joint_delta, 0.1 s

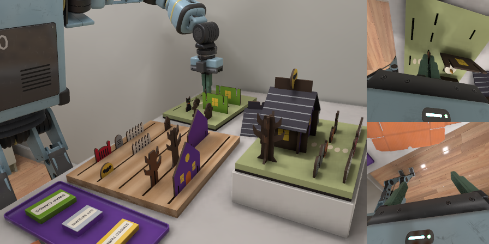R joints 68 102 -48 119 -82 90 -160, 310 -507 1057, 0 0 -100, 0 -100 0, 110. L joints 85 96 -97 104 85 -62 105, 300 573 860, 0 0 -100, 100 9 0, 4. Torso joints 476. Base. Camera 1026 -334 1235, -63 67 -40, 74 67 -5

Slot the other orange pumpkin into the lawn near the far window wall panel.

L498498499498500503500496 B500500500
